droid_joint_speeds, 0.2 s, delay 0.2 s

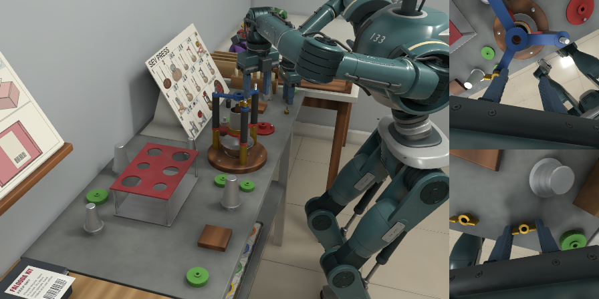R joints 71 98 -104 130 69 -64 26, 250 -396 17, 0 0 -100, 19 -98 0, 39. L joints 107 18 -95 95 106 -89 13, 429 21 241, 1 0 -100, -89 -45 -1, 52. Torso joints 386. Base. Camera 598 1271 828, -5 -85 -53, -100 6 1

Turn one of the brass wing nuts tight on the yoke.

[0.00, 0.00, 0.00, -0.01, 0.01, 0.01, -0.01, 0.72, -0.04, 0.20, 0.00, -0.03, -0.08, -0.05, -0.32, 0.52, 0.000, 0.000, 0.000, 0.00]
